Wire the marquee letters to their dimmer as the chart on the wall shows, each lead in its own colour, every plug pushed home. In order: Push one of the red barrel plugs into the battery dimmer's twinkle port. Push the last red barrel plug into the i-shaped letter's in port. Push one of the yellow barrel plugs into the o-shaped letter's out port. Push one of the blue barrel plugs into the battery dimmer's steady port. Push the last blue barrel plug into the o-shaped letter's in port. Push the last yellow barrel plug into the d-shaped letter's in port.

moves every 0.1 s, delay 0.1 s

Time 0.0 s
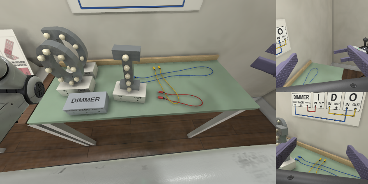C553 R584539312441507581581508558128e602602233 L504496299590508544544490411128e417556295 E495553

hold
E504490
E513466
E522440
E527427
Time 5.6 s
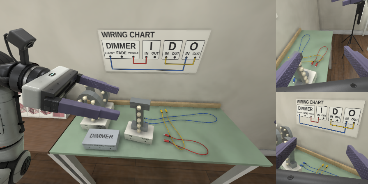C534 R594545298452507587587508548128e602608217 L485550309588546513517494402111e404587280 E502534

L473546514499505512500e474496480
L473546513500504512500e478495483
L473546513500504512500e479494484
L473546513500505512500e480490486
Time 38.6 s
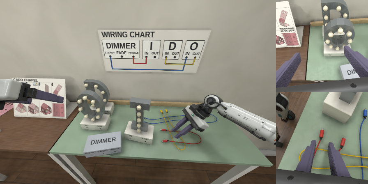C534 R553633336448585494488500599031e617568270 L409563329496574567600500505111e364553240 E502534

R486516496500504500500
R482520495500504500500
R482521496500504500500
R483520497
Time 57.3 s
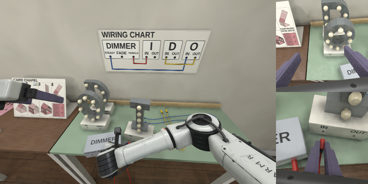C534 R488642326514579560597499477011e549566296 L409563329496574567600500505111e364553240 E502534

hold
R501500500
hold
hold
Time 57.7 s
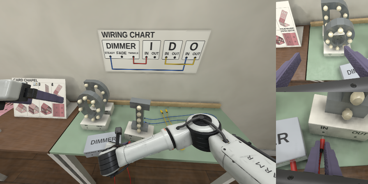C534 R488642326514579560597500478011e549566297 L409563329496574567600500505111e364553240 E502534

hold
hold
hold
hold
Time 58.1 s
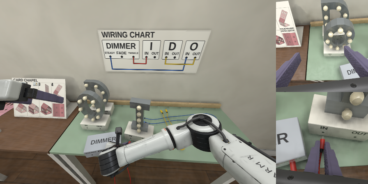C534 R488642326514579560597500478011e550566297 L409563329496574567600500505111e364553240 E502534

hold
hold
R500499502
R500499505499500500500e501494502
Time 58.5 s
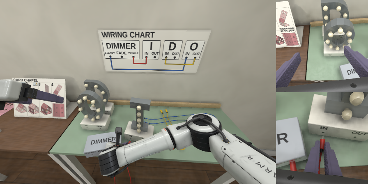C534 R488642326514579560597500478011e550566297 L409563329496574567600500505111e364553240 E502534

R500499506
R501500506
R501500505
R501500505
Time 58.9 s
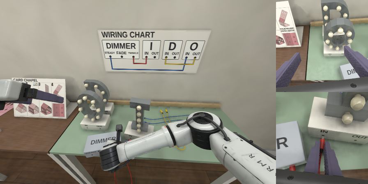C534 R488642329514579559597500478011e550565297 L409563329496574567600500505111e364553240 E502534

R502500506
R503500508
R503500510500501500500
R503500510
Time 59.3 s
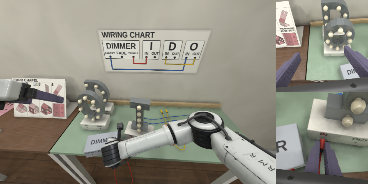C534 R489642331514580558598500478011e551564298 L409563329496574567600500505111e364553240 E502534

R503500511
R503500511502501500500
hold
hold
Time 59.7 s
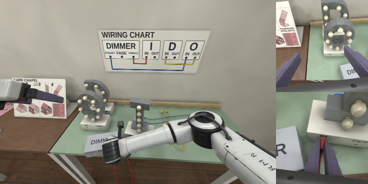C534 R489642332514581558597500477011e551564298 L409563329496574567600500505111e364553240 E502534

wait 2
R502500505
R501500502
R500500500
R500500498
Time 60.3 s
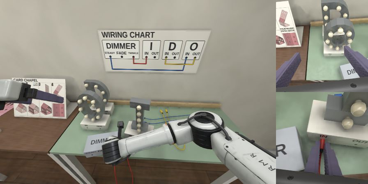C534 R489642332514580558597500477011e551564297 L409563329496574567600500505111e364553240 E502534

hold
hold
R500500498500500500520
hold
hold
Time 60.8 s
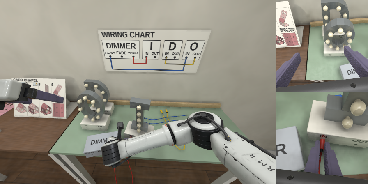C534 R489642332514579560597500477011e550565297 L409563329496574567600500505111e364553240 E502534

hold
hold
hold
R498494495
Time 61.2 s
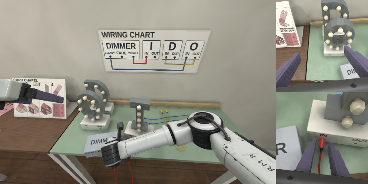C534 R489642331514579559597500477031e550565297 L409563329496574567600500505111e364553240 E502534

R497483487499500500500
R503475482
R517472481499501500500
R532477484498501500500
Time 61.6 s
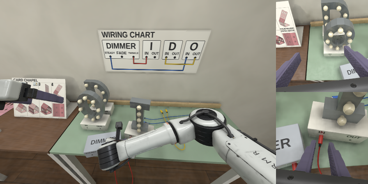C534 R491632324514580558597500476031e554561299 L409563329496574567600500505111e364553240 E502534

R545485490498500500500
R552492494498500500500
R554495496498500500500e554487496
R554496497498500500500
